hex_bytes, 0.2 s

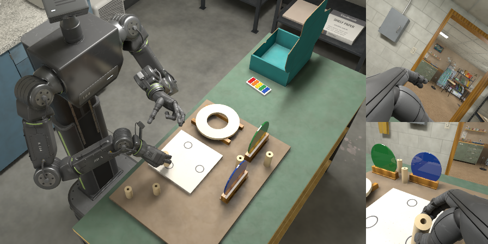R -92 1249 823, 32 85 42, 80 0 -60, 21, tips 12 21 104, 20 54 105, 6 54 105, -8 33 49, -18 33 44. L -75 963 766, -14 18 -97, -98 13 16, 81, tips 13 11 103, 20 -89 104, 5 -89 105, -9 -34 56, -18 -33 50. Base. Camera 2205, -1 78 62, 100 2 0

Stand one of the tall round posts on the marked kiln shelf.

81D81C86D7FD7FC810ED78008008008008008008008008008008008007FB80D7F6800800800800800800000800800800800800800800800800800800800800800800800800800
